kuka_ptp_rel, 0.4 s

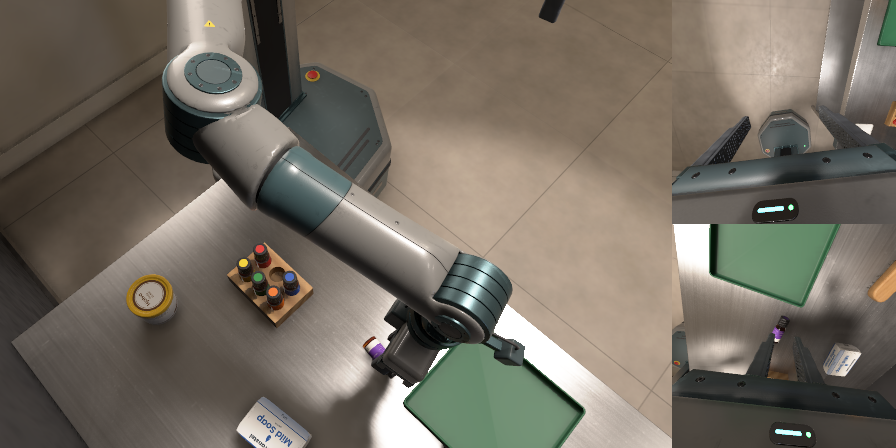R joints 95 53 -107 55 -84 94 1, 641 -605 81, -21 -7 -98, 1 -100 7, 34. L joints 114 3 -91 75 113 -96 73, 598 -79 324, 0 0 -100, 0 -100 0, 128. Torso joints 609. Camera 696 -818 841, -27 40 -88, 83 56 0

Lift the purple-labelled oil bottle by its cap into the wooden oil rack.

R: PTP_REL {A1 -3.14, A2 -1.41, A3 2.21, A4 -7.08, A5 4.02, A6 -1.76, A7 6.85}
